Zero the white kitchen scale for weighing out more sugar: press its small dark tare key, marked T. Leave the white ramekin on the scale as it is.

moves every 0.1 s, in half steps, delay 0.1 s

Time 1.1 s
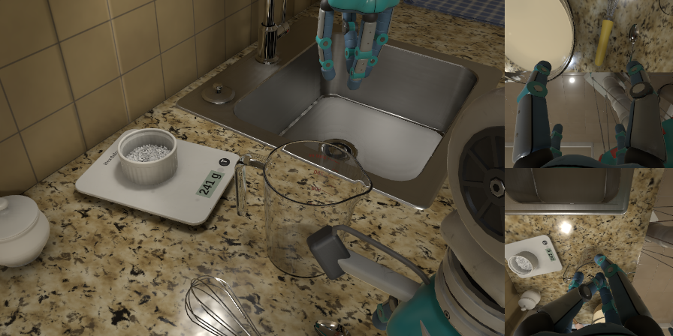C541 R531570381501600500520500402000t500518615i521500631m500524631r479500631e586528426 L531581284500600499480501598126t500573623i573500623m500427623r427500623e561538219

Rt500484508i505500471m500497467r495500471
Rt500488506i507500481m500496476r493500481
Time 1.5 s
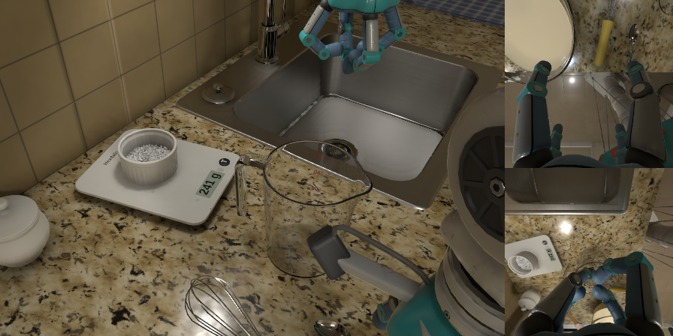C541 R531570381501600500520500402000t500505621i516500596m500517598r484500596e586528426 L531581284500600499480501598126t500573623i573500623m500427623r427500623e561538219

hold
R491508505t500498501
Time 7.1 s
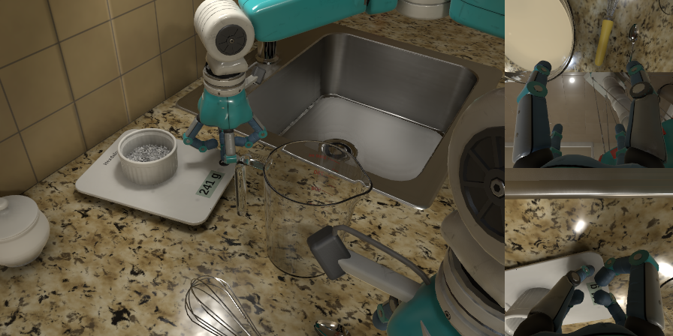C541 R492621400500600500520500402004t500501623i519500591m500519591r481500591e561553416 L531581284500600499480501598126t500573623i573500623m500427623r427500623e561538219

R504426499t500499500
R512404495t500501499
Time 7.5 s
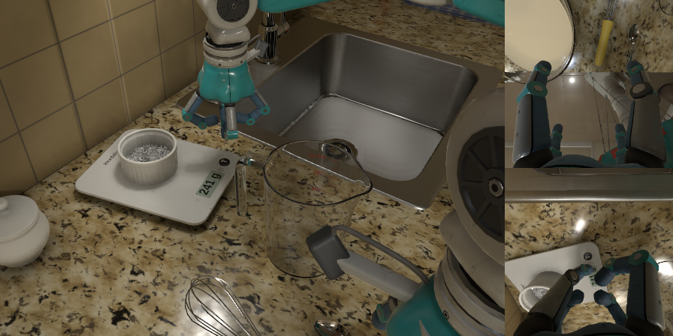C541 R492610400500600500520500402007t500499624i519500591m500519591r481500591e563547418 L531581284500600499480501598126t500573623i573500623m500427623r427500623e561538219

R539414486t500501500
R538428485
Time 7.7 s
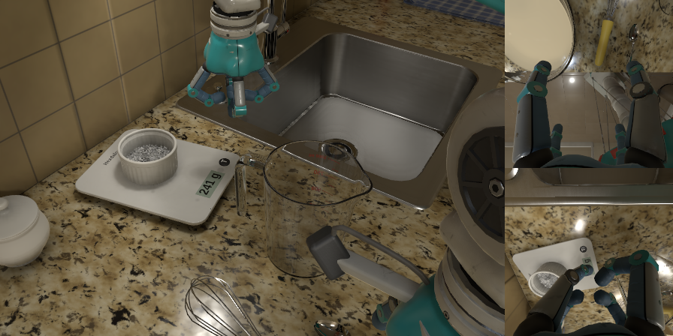C541 R496596398500600500520500402006t500499623i519500591m500519591r481500591e566543419 L531581284500600499480501598126t500573623i573500623m500427623r427500623e561538219

R530446486
R523462490
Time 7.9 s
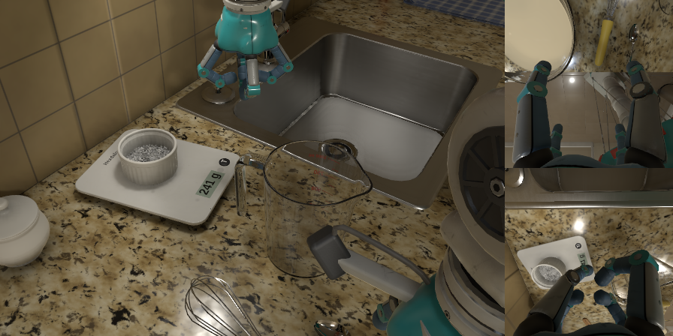C541 R500588396500600500520500402006t500500624i519500591m500519591r481500591e569540421 L531581284500600499480501598126t500573623i573500623m500427623r427500623e561538219

R514476495
hold
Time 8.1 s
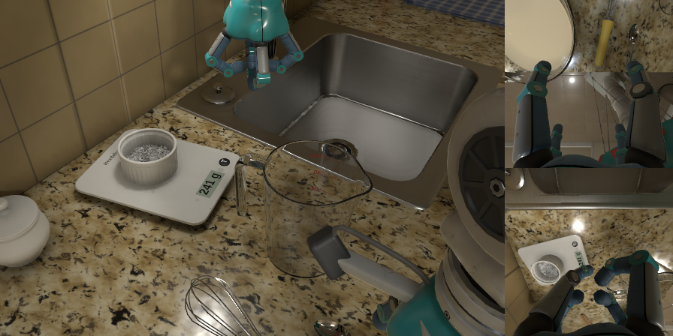C541 R503584395500600500520500402005t500500624i519500591m500519591r481500591e570538421 L531581284500600499480501598126t500573623i573500623m500427623r427500623e561538219

hold
hold
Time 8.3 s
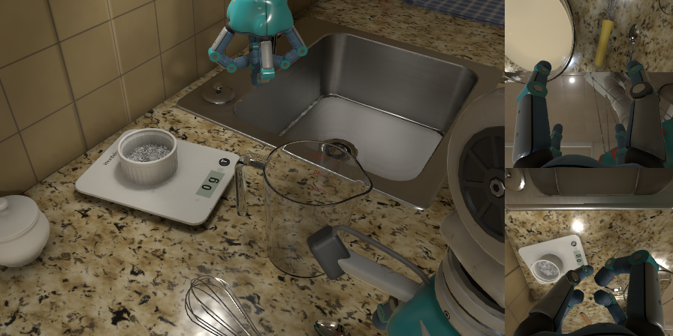C541 R504583395500600500520500402005t500500623i519500591m500519591r481500591e571538421 L531581284500600499480501598126t500573623i573500623m500427623r427500623e561538219

hold
hold
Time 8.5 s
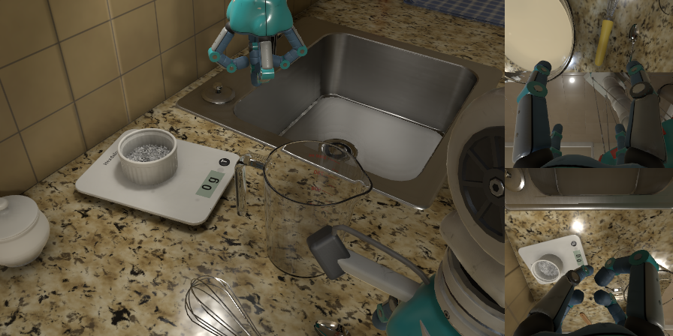C541 R503583395500600500520500402005t500500623i519500591m500519591r481500591e571538421 L531581284500600499480501598126t500573623i573500623m500427623r427500623e561538219

hold
R500500500
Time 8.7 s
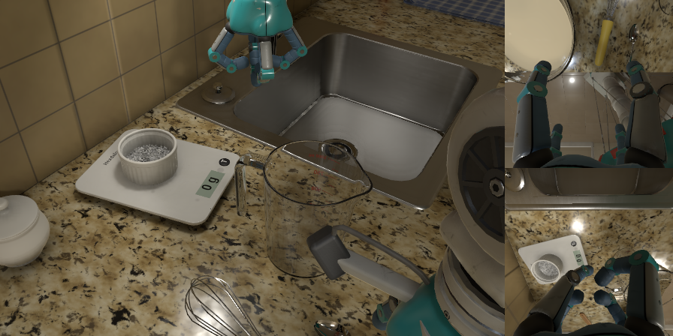C541 R503583395500600500520500402005t500500623i519500591m500519591r481500591e571538421 L531581284500600499480501598126t500573623i573500623m500427623r427500623e561538219

hold
R501498501
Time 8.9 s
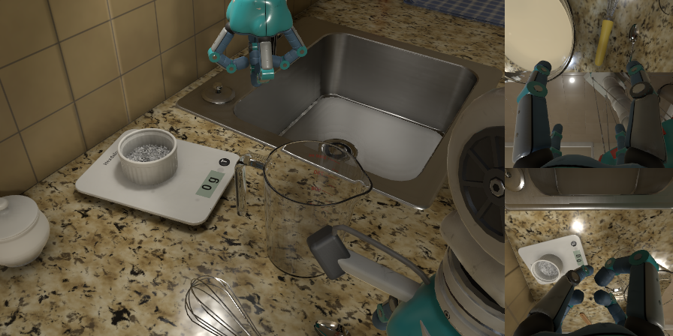C541 R503584395500600500520500402005t500500623i519500591m500519591r481500591e571538421 L531581284500600499480501598126t500573623i573500623m500427623r427500623e561538219

hold
hold
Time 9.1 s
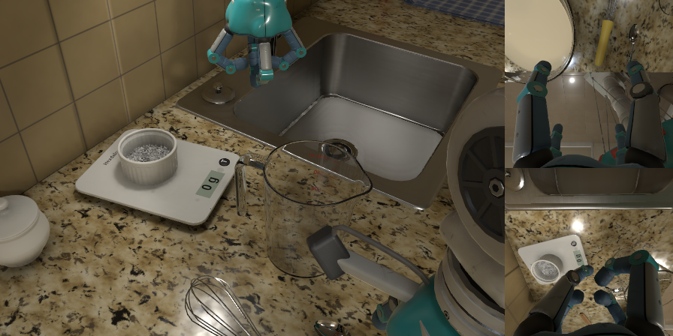C541 R503584395500600500520500402005t500500623i519500591m500519591r481500591e571538421 L531581284500600499480501598126t500573623i573500623m500427623r427500623e561538219

hold
hold
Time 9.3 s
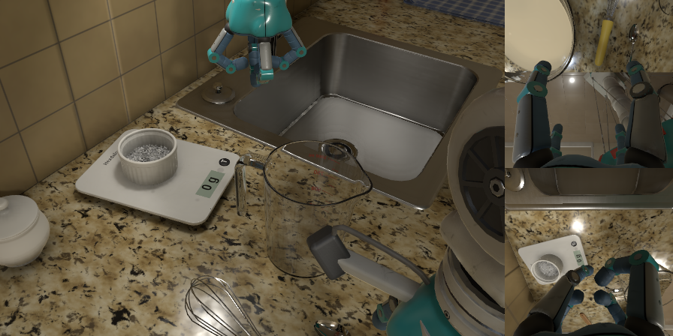C541 R503584395500600500520500402005t500500623i519500591m500519591r481500591e571538421 L531581284500600499480501598126t500573623i573500623m500427623r427500623e561538219

hold
hold
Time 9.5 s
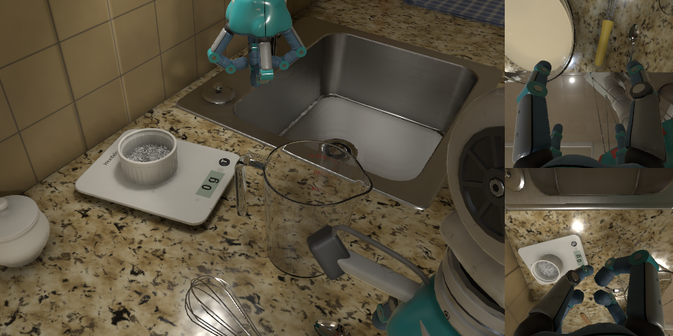C541 R503584395500600500520500402005t500500623i519500591m500519591r481500591e571538421 L531581284500600499480501598126t500573623i573500623m500427623r427500623e561538219

hold
hold
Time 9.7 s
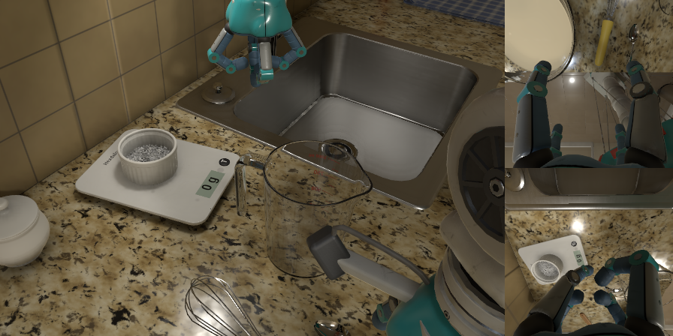C541 R503584395500600500520500402005t500500623i519500591m500519591r481500591e571538421 L531581284500600499480501598126t500573623i573500623m500427623r427500623e561538219

hold
hold
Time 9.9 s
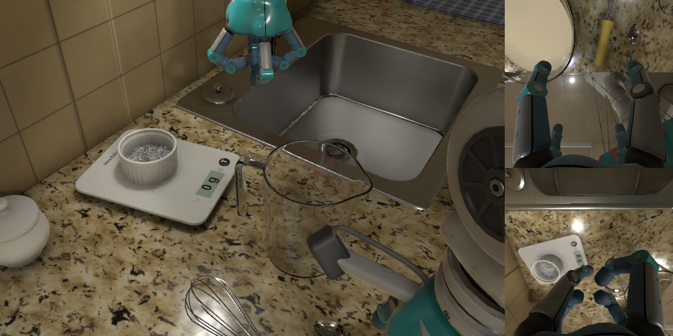C541 R503584395500600500520500402005t500500623i519500591m500519591r481500591e571538421 L531581284500600499480501598126t500573623i573500623m500427623r427500623e561538219

hold
hold
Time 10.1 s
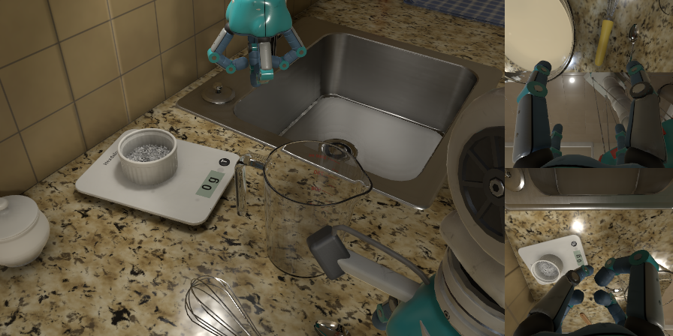C541 R503584395500600500520500402005t500500623i519500591m500519591r481500591e571538421 L531581284500600499480501598126t500573623i573500623m500427623r427500623e561538219

hold
hold
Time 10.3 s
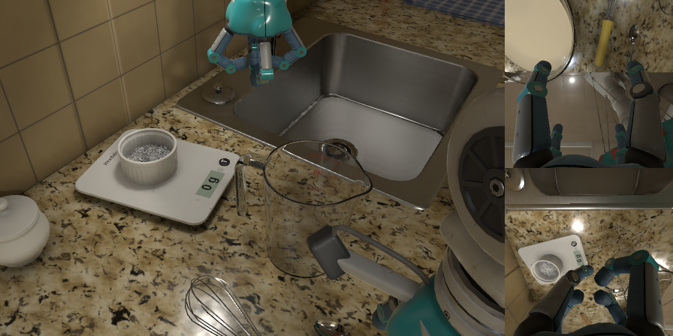C541 R503584395500600500520500402005t500500623i519500591m500519591r481500591e571538421 L531581284500600499480501598126t500573623i573500623m500427623r427500623e561538219

done
